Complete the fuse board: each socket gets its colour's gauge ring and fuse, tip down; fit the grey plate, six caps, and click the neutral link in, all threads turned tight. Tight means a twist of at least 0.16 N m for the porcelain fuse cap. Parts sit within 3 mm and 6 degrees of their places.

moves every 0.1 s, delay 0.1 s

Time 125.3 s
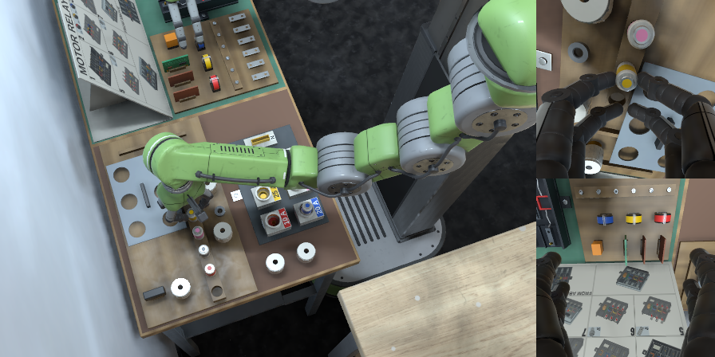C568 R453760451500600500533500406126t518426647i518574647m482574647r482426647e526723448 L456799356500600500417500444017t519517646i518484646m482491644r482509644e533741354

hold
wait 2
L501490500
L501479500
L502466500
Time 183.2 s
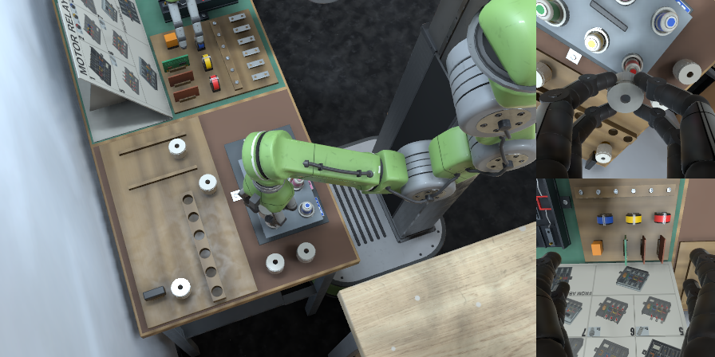C568 R453760451500600500533500406126t518426647i518574647m482574647r482426647e526723448 L502781350499600500589501455016t519515646i518483645m482484646r482516646e574747354

L531502509501447499500
L530502508500447499500t500491496i500515494m500514494r500485494
L529504508500449499500i500514495m500513495r500486495
L527507508501453500500t499492497
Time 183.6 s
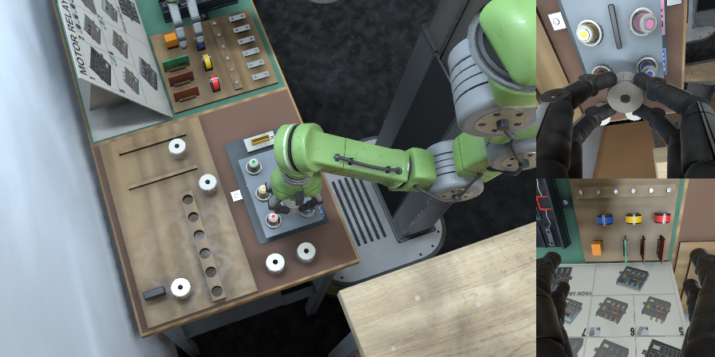C568 R453760451500600500533500406126t518426647i518574647m482574647r482426647e526723448 L515782354500600500595500531016t519515646i518483645m482484646r482516646e587748354

L519509505500465500500
L511508503500478500500t499491497r500485494
L505506501500489499500
Lt500493497i500511496m500510496r500488495
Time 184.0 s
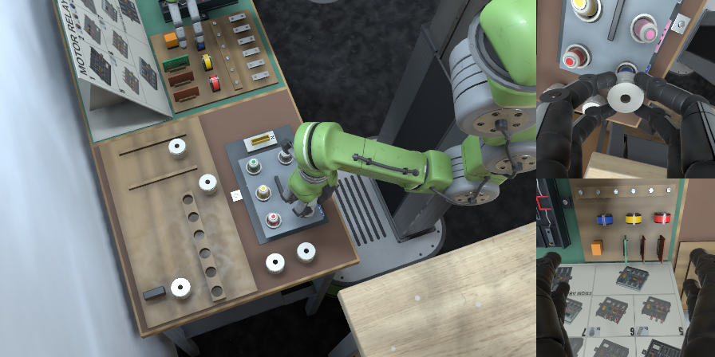C568 R453760451500600500533500406126t518426647i518574647m482574647r482426647e526723448 L520786355500600500578500563016t519515646i518483646m482484646r482516646e592751354

Lt500495498i500508497m500507497r500491497
Lr500492497
L501500501t499495498r500491497
L501506501t499494498i500510497m500509497r500490496
L501512501501500501500t499493497i500511496m500510496r500489495
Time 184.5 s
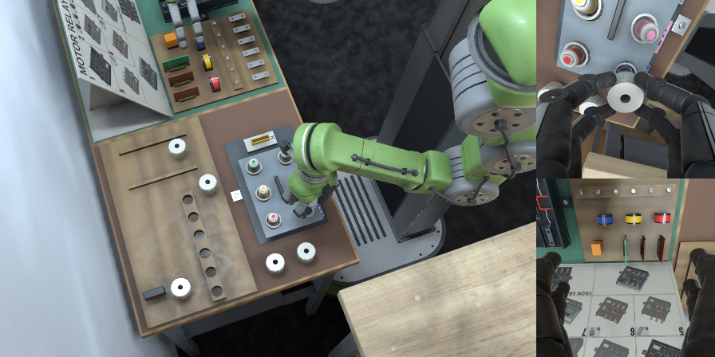C568 R453760451500600500533500406126t518426647i518574647m482574647r482426647e526723448 L520786355500600500577500563017t519516646i518483646m482483645r482517646e592751354

L500515500m500511496
L500514500r500489496
L501511500t500492497i500514495m500513496r500487496
L502506500t500491496i500516494m500515494r500485494
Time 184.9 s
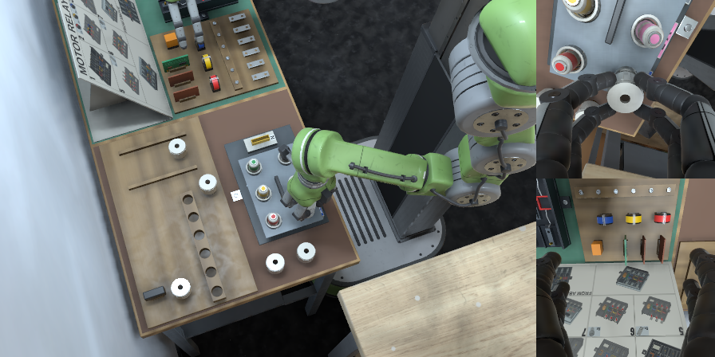C568 R453760451500600500533500406126t518426647i518574647m482574647r482426647e526723448 L520792355500600501577500563017t519515646i518483646m482483645r482516645e594752354

L501502500t499493497i500512496m500511496r500489496
L501500501500500500500t499493497i500513495m500513495r500487495
Lt499491497i500515494m500515495r500485494
Lt499490496i500517493m500516493r500483493
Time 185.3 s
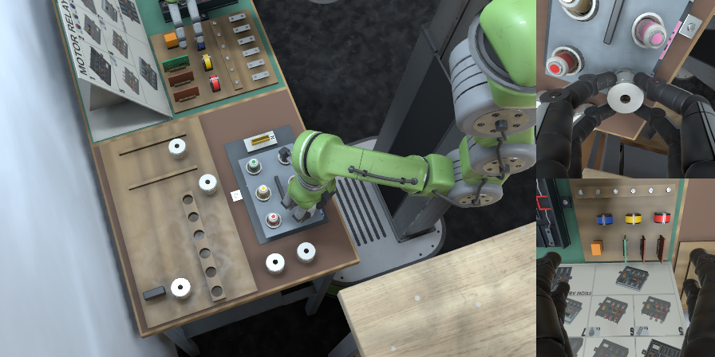C568 R453760451500600500533500406126t518426647i518574647m482574647r482426647e526723448 L520794355500600500577500563016t519515645i518483646m482483645r482516645e594752354

L501500501500502500500
L501500501500514500500
L501500501500529500500
L501500501500543500500
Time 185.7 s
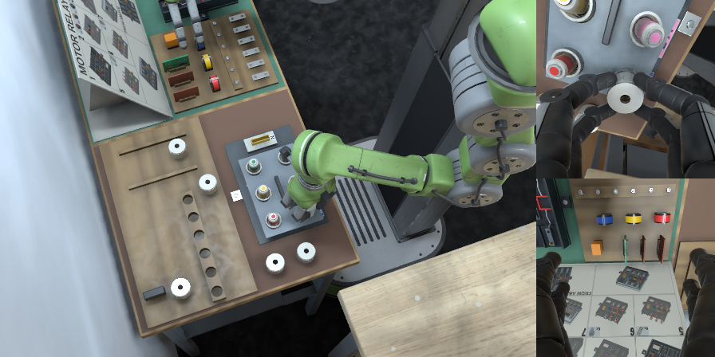C568 R453760451500600500533500406126t518426647i518574647m482574647r482426647e526723448 L520794355500600500585500552015t519515645i518483645m482484645r482516645e594752354

L501500501500552500500
L501500501500557500500
L501500501500558500500
L501500501500558500500
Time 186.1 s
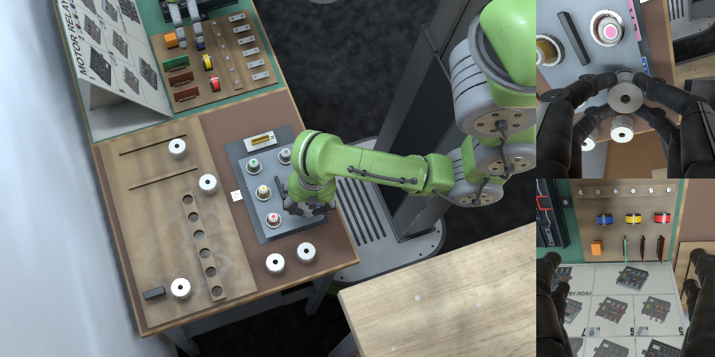C568 R453760451500600500533500406126t518426647i518574647m482574647r482426647e526723448 L520794355500600500595500469015t519515645i518484645m482484645r482516645e595751354

L501500501500558500500
L501500501500558501500
L501500501500558501500
L501500501500558500500
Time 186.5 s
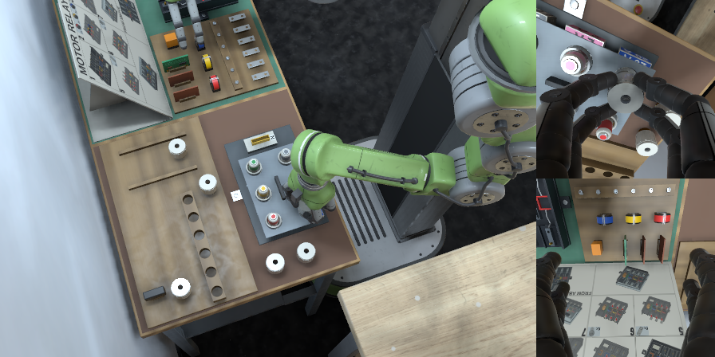C568 R453760451500600500533500406126t518426647i518574647m482574647r482426647e526723448 L520794355500600500549500413015t519515646i518484645m482484645r482516645e595750354

L501500501500558500500
L501500501500559500500
L501500501500558500500
L501500501500558500500
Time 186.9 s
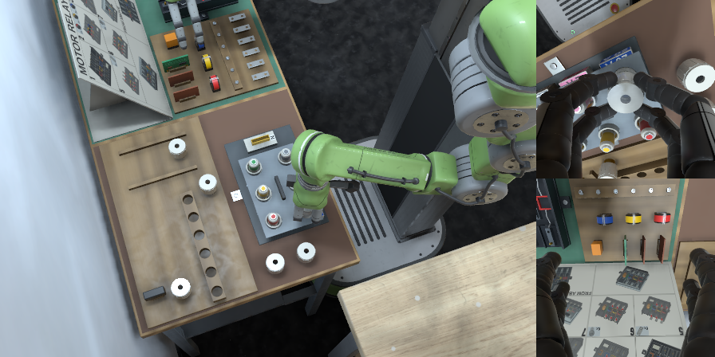C568 R453760451500600500533500406126t518426647i518574647m482574647r482426647e526723448 L520794355500600500467500406015t519515646i518484645m482484645r482516645e595748354

L501500501500558500500
L501500501500558500500
L501500501501558500500
L501500501501558500500
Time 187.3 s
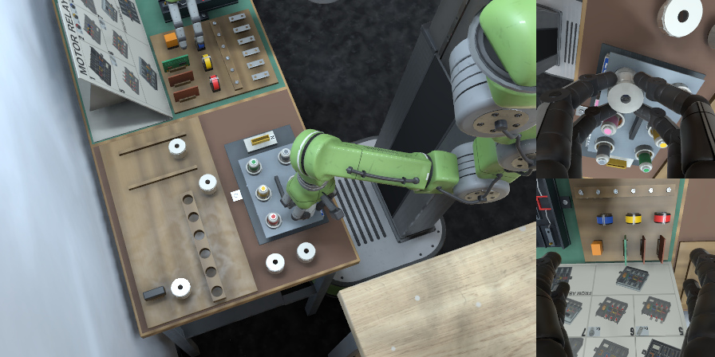C568 R453760451500600500533500406126t518426647i518574647m482574647r482426647e526723448 L520794355500600500407500463015t519515646i518484645m482484645r482516645e596746354

L501500501500557501500
L501500501500558501500
L501500501500558500500
L501500501500558500500
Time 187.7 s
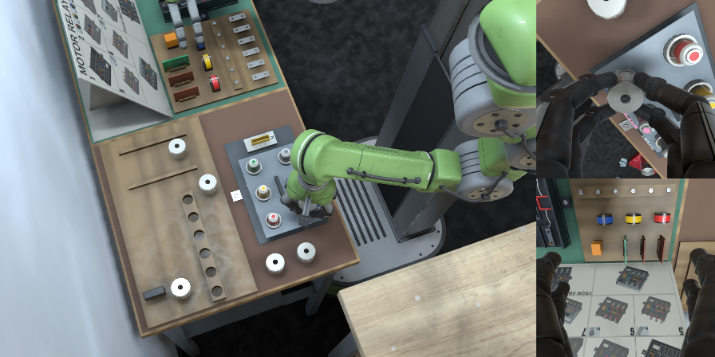C568 R453760451500600500533500406126t518426647i518574647m482574647r482426647e526723448 L520794355500600500411500545015t519515645i518484645m482484645r482516645e596744354

L501500501500557500500
L501500501500557500500
L501500501500555500500t500493497i500513495m500512496r500487495
L501500501500548500500t500498499i500504499m500504499r500495499
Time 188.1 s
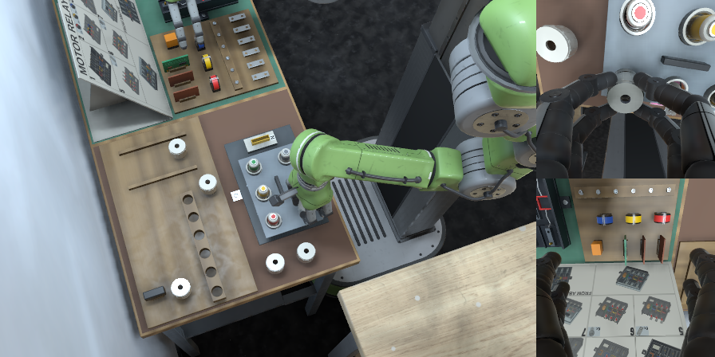C568 R453760451500600500533500406126t518426647i518574647m482574647r482426647e526723448 L520794355500600500474500597015t519515645i518484645m482484645r482516645e597741353

L501500501500537500500t500501500i500499500m500499500r500501500
L501500501501521500500t500502500
Lt500502500i500499500m500499500r500502500
L501500500500501500500t500503500i500499500m500499500r500503500
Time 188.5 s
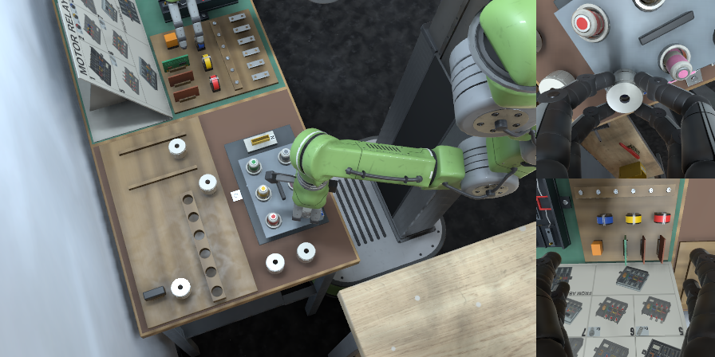C568 R453760451500600500533500406126t518426647i518574647m482574647r482426647e526723448 L520794355500600500519499598019t519516645i518481646m482481645r482518646e597740354

Lt499504500i500497500m500497500r500504500
Lt499504500r500503500
L500500500500498501500m500497499
L500499500500486501500t500501500
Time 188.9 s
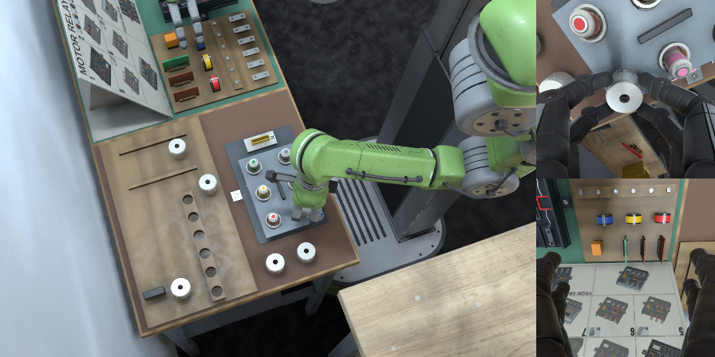C568 R453760451500600500533500406126t518426647i518574647m482574647r482426647e526723448 L520794355500600500519500598026t518521645i518478646m482479645r482521646e597740353

L501499500500471500500t500499500i500501500m500499500
L501499500500457500500t500501500m500500501
L501499500500448500500i500499500r500501500
L501499500500444500500t500502501m500500501
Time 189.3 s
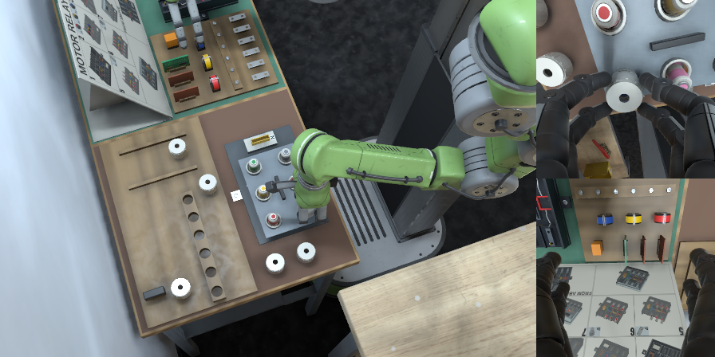C568 R453760451500600500533500406126t518426647i518574647m482574647r482426647e526723448 L520794355499600500471500596026t518521645i518479646m482478645r482522646e597742353

L501499500500443500500m500499501r500502501
L501499500500443500500t500501501i500499501
L501499499500443500500
L501500499500443500500t500501500
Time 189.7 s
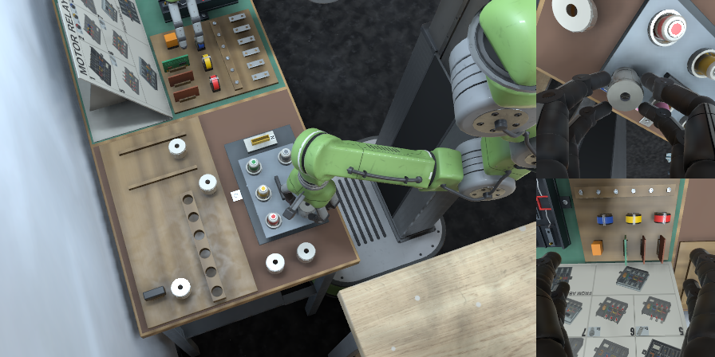C568 R453760451500600500533500406126t518426647i518574647m482574647r482426647e526723448 L520794355499600500409500542030t518523646i518477646m482477646r482523647e597744353

L501500500501443500500
L501500500501443500500
L500500500500443499500
L501500500500443499500
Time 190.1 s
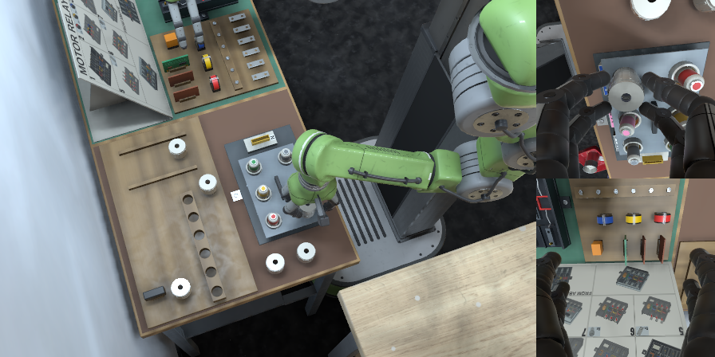C568 R453760451500600500533500406126t518426647i518574647m482574647r482426647e526723448 L521794355499600501409500459031t518524646i518477647m482477646r482524647e596747354

L501499501500443500500m500499500
L501500500500443500500
L501500500500444500500
L501500500500443500500
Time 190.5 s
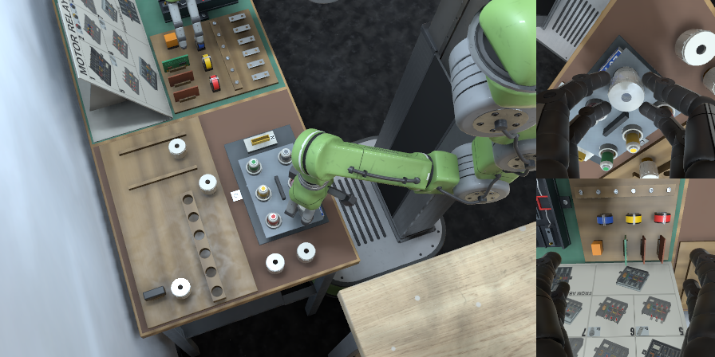C568 R453760451500600500533500406126t518426647i518574647m482574647r482426647e526723448 L520794355500600500470500405031t518524646i518477647m482476646r482524647e596749353

L501500500501443500500
L501500500501443500500
L500499500500443499500
L501500500500443499500
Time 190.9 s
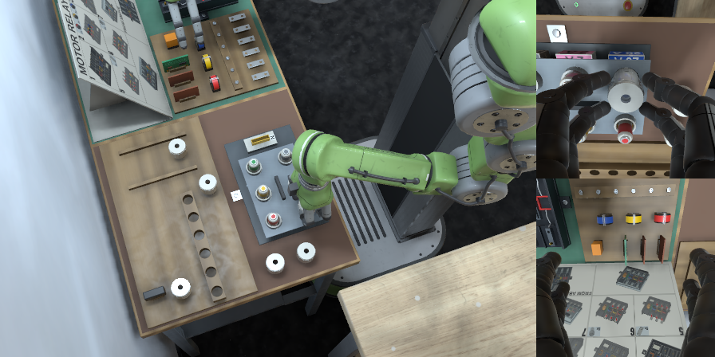C568 R453760451500600500533500406126t518426647i518574647m482574647r482426647e526723448 L520794355500600500551500414031t518524646i518477647m482476647r482524647e595750354

L501500500500443500500
L501500500500443500500
L501499500500443500500t500498500i500503500m500503500r500497500
L501499500500443500500t500495500i500506500m500505500r500495500
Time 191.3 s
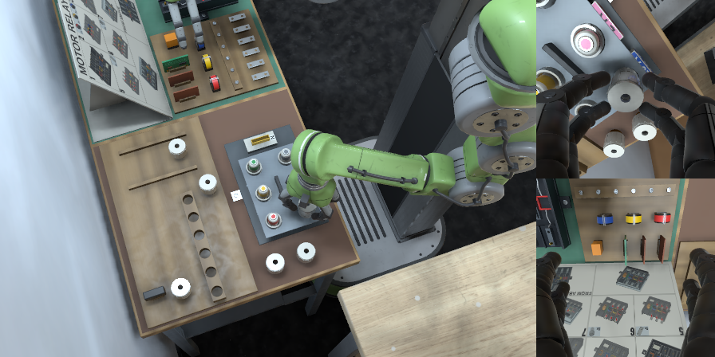C568 R453760451500600500533500406126t518426647i518574647m482574647r482426647e526723448 L520794355500600500598500481031t518524646i518477647m482476647r482524647e595752354

L501500500500445500500r500495500
L501500500500452500500t500495500i500505500m500505500r500495500
L501500500500463500500t500499500i500503499m500503499r500497499
L501499500500479501500t500496498i500509497m500508497r500492497
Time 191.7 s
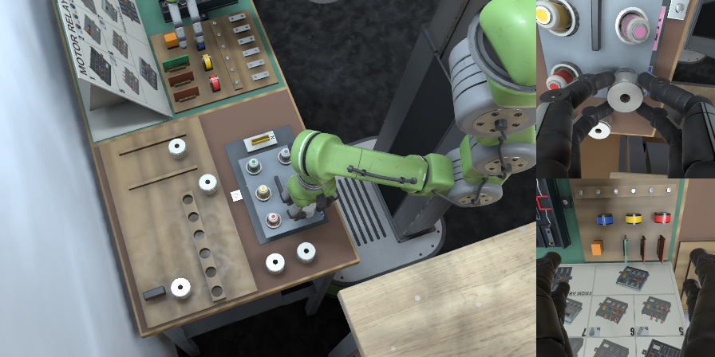C568 R453760451500600500533500406126t518426647i518574647m482574647r482426647e526723448 L520794355500600500585500553020t518518646i518482647m482481647r482518647e594752354

Lt500491496i500515493m500515494r500485494
L501499500500499500500t500489495i500519491m500518492r500482492
L501499500t500492497i500514494m500514495r500486494
hold
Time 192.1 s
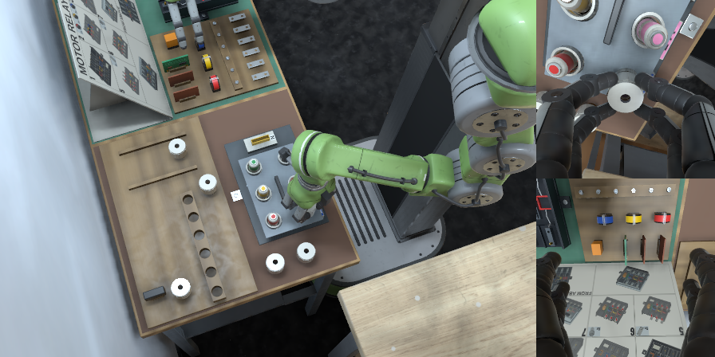C568 R453760451500600500533500406126t518426647i518574647m482574647r482426647e526723448 L520794355500600500577500563015t519516645i518485645m482483645r482516646e594752354

Lt500495498i500511496m500510497r500489496
hold
hold
L501498501
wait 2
L501498500500514500500
L501498500500530500500
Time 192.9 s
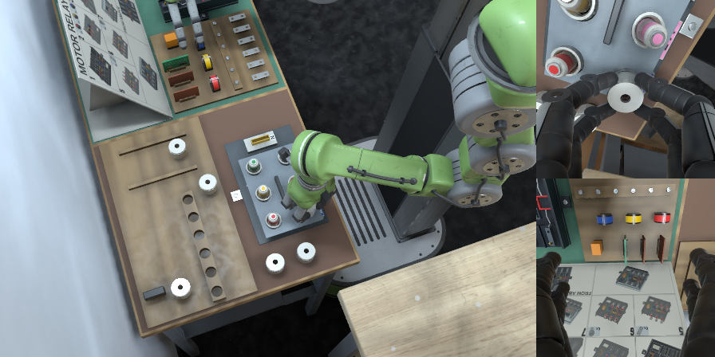C568 R453760451500600500533500406126t518426647i518574647m482574647r482426647e526723448 L520794355500600500582500557016t519516645i518484646m482483646r482516646e594752354

L501499501500543501500
L501499501500552501500
L502498500500556500500t499494498i500513495m500512496r500486495
L501498500500557500500t499492497i500515493m500514494r500484493
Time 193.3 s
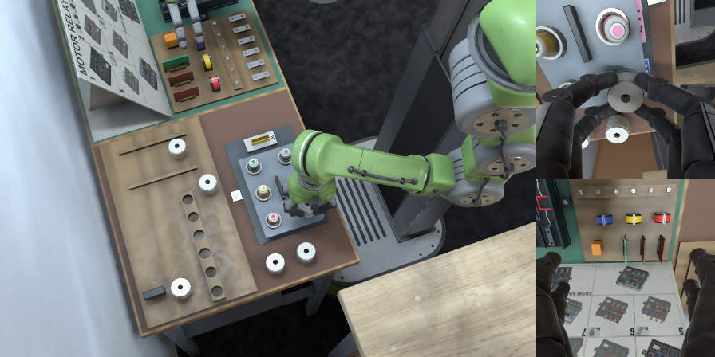C568 R453760451500600500533500406126t518426647i518574647m482574647r482426647e526723448 L520794355500600500599500488016t519516645i518484646m482483646r482516646e595752354

L501499501500557500500t499491496i500517492m500516493r500482492
L501499501500557500500
L501498500500557500500i500516493
L501498500500557500500t500491497m500515494
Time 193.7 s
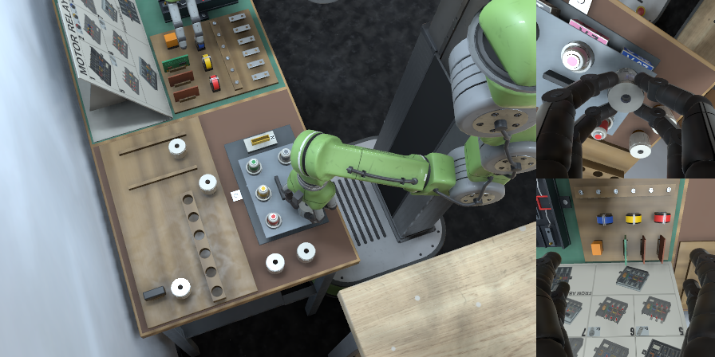C568 R453760451500600500533500406126t518426647i518574647m482574647r482426647e526723448 L520794355500600500549500413015t518516645i518485645m482484645r482516646e595750354

L501498501500557501500
L501498501500558501500
L501499500500558500500
L501498500500557500500
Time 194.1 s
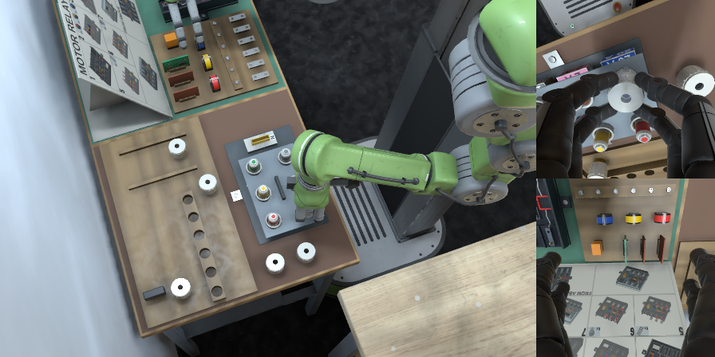C568 R453760451500600500533500406126t518426647i518574647m482574647r482426647e526723448 L520794355500600500476500403015t519516645i518485645m482484645r482516646e596749354

L501498501500557500500
L501499501500557501500
L501498501500557501500
L501498501500557500500
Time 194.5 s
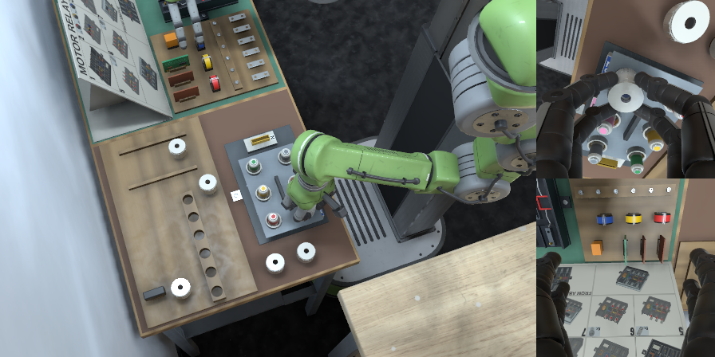C568 R453760451500600500533500406126t518426647i518574647m482574647r482426647e526723448 L520795355500600500412500453015t519516645i518485645m482484645r482516646e596747354

L501498501500557500500
L501498501500557500500
L501498501500557501500
L501498501500557501500
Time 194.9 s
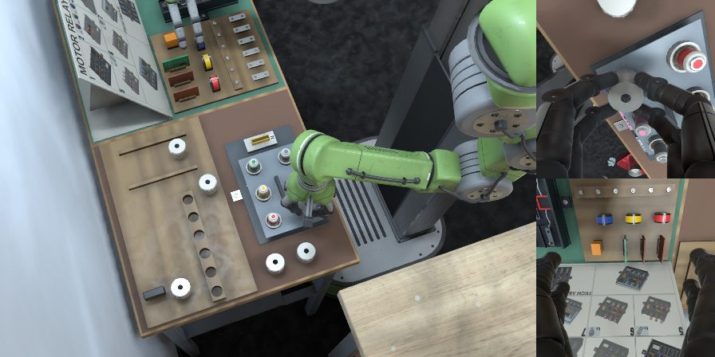C568 R453760451500600500533500406126t518426647i518574647m482574647r482426647e526723448 L520795355500600500406500535015t519516645i518485645m482484645r482516646e597744354

L501498501500558500500
L501498501500558500500
L501498501500557500500
L501498501500555501500t499494497i500512495m500511495r500487494
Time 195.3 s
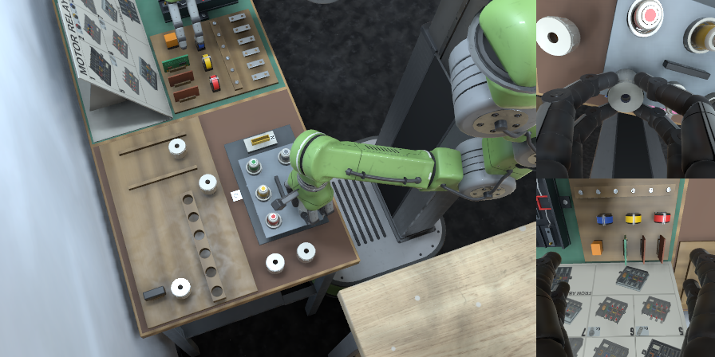C568 R453760451500600500533500406126t518426647i518574647m482574647r482426647e526723448 L520795355500600500465500594015t519515645i518485646m482484645r482516646e597742353

L501498501500548501500t500498500i500504499m500504499r500495499
L501498501500537500500t500501500i500499500m500499500r500501500
L501498501500521500500t500501500i500499500m500499500r500501500
Lt500502500i500499500m500499500r500502500
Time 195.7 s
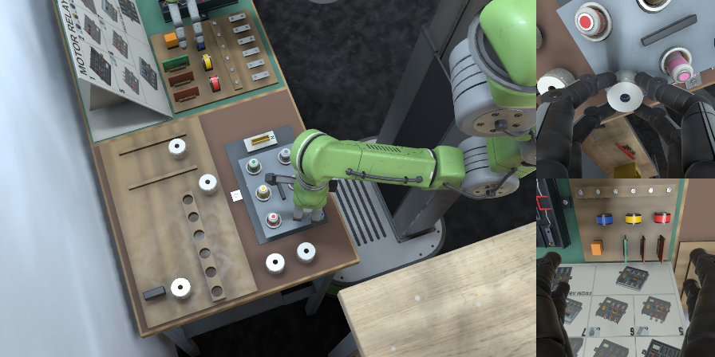C568 R453760451500600500533500406126t518426647i518574647m482574647r482426647e526723448 L520795355500600500518500598019t519517646i518482646m482482646r482518646e597740353

L501499500t500503500i500499500m500498500r500502500
Lt500504500i500498499m500497499r500503500
hold
Lt500501500i500498499
